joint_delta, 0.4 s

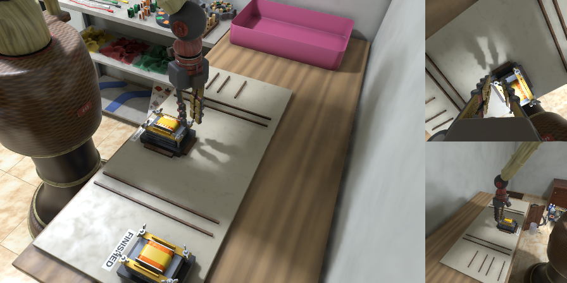R joints -4 16 38 92 0 33 33, 567 35 104, 1 0 -100, -49 -87 0, 28. Torso joints 264. Base. Camera 875 -547 692, -26 64 -72, 91 41 4

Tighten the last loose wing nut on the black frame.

R500475487511500527500500 B500500500
